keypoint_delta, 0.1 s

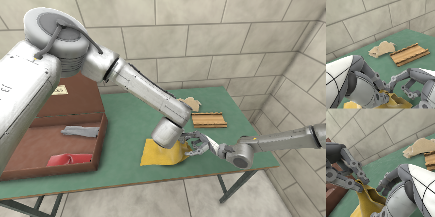R 106 598 366, -91 39 -12, -13 1 99, 45, tips 14 20 134, 25 81 136, 7 81 135, -11 43 71. L 84 541 373, 31 95 1, 3 0 -100, 0, tips 17 -39 135, 27 -54 136, 7 -54 135, -11 -45 63. Base. Camera 1509, 0 69 73, 100 0 0

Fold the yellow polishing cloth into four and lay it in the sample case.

R497502499500499496499499505t500500500i500500500m500501500r500500500 L500500500t501490498i498506498m500502499r500500499
